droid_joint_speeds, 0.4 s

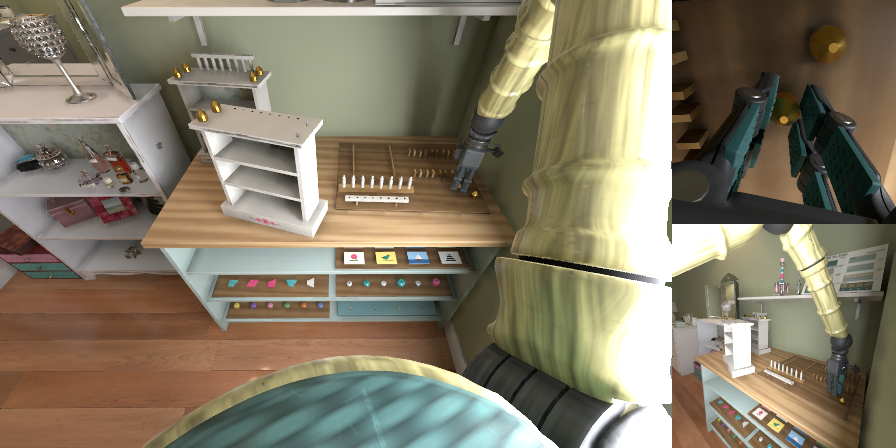R joints 138 28 -33 93 6 -38 90, 615 -724 40, 0 0 -100, -69 73 0, 21. Torso joints 516. Base. Camera 124 -35 615, 62 -28 -73, -42 -91 0

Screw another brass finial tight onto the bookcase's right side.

[0.16, -0.09, -0.05, 0.00, -0.06, -0.18, 0.01, 0.85, -0.005, 0.000, 0.000, 0.000]
